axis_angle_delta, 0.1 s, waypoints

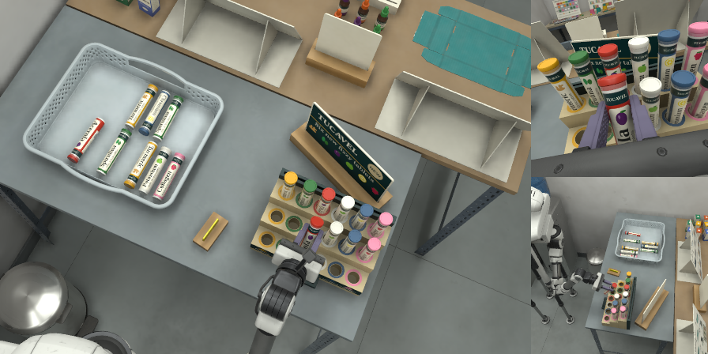R 648 -378 1078, 90 -25 -37, -26 -97 3, 28. Base. Camera 193 -250 2494, 37 1 -93, 20 -98 7

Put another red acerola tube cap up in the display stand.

position: 0.1 0.1 0.0; rotation: -0.35 -0.92 -0.17 1.5; gripper: 0.0
base: 0.0 0.0 0.0
